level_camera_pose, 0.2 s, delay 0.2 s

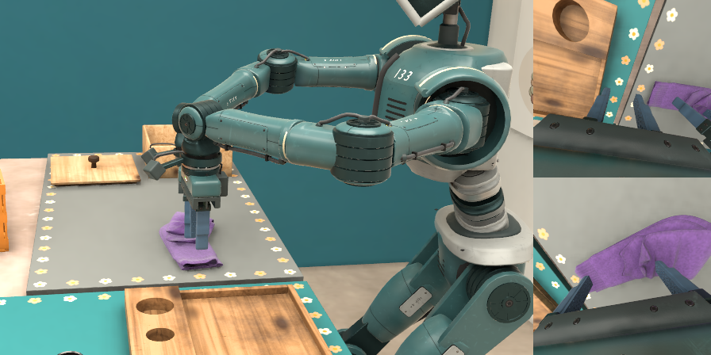R -127 563 1476, 1 99 -11, -7 11 99, 110. L -95 511 1282, -1 100 4, -27 -4 96, 41. Base. Camera 1412, 1 30 95, 100 -4 0
R468641619501599489493511599110 L476628570499600504473496596041 B500500500

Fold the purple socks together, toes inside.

R468630630500599487514513598110
